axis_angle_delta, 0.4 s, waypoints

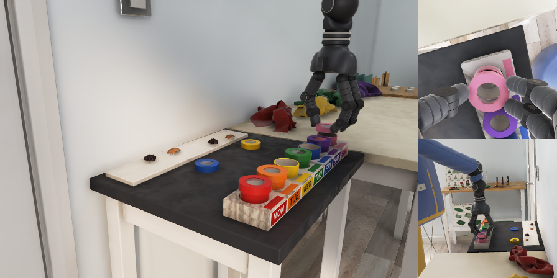R 649 -148 85, 0 0 -100, -100 -5 0, 43, tips 0 -34 176, 15 32 178, -15 32 178. Camera 122 525 274, 81 -51 -28, -53 -85 1

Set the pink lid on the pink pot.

position: 0.0 -0.3 -1.0; gripper: 2.8; thumb: 0.0 1.0 -0.3; index: 0.0 -0.7 -0.1; middle: 0.0 -0.7 -0.1
